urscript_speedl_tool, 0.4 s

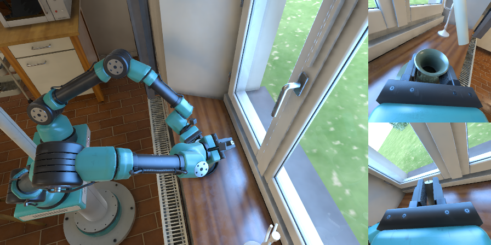R 150 726 483, 88 24 42, 33 35 -88, 17. L 60 908 585, 64 17 -75, -76 2 -65, 46. Camera 1043, -2 78 63, 100 2 0

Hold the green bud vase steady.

speedl(in_tool([0.027, -0.128, -0.050, 0.57, 0.30, -0.29]), a=5) # right
rq_move(255) # right
speedl(in_tool([0.000, 0.000, 0.000, 0.00, 0.00, 0.00]), a=5) # left
rq_move(146) # left
